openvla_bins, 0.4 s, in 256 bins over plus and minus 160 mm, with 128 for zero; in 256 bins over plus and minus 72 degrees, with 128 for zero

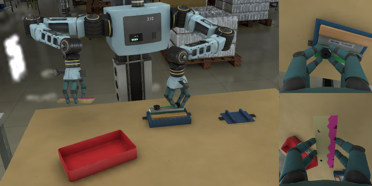R -270 25 1184, 4 98 18, 25 -18 95, 43, tips 18 -30 131, 19 30 131, -19 30 131, -19 -30 131. L 166 45 1246, 5 91 41, -94 18 -29, 16, tips 19 16 131, 19 -16 131, -19 -16 131, -19 16 131. Base. Camera 1412, -5 -91 -42

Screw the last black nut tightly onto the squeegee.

128 128 128 128 128 128 66 128 128 128 128 128 128 128 128 128 128 128 128 128 128 128 128 129 128 15 128 124 128 128 132 128 128 132 128 128 124 128 128 128 128
